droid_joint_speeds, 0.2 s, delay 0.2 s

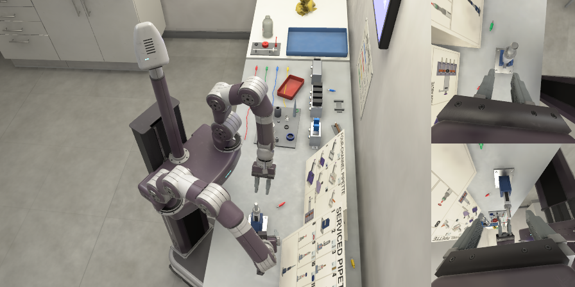R joints 0 42 23 76 -143 -77 29, 417 -55 252, -48 58 -66, -77 -64 -1, 94. L joints 11 -3 51 129 97 26 8, 281 133 211, 19 -41 -89, -91 -42 0, 37. Torso joints 795. Base. Camera 866 -647 1707, -47 44 -76, 76 64 -10

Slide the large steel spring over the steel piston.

[0.00, 0.00, 0.00, 0.00, 0.00, 0.00, 0.00, 0.00, 1.18, 0.15, 0.17, -0.20, -0.24, -0.05, -0.29, 0.61, 0.000, 0.000, 0.000, 0.00]
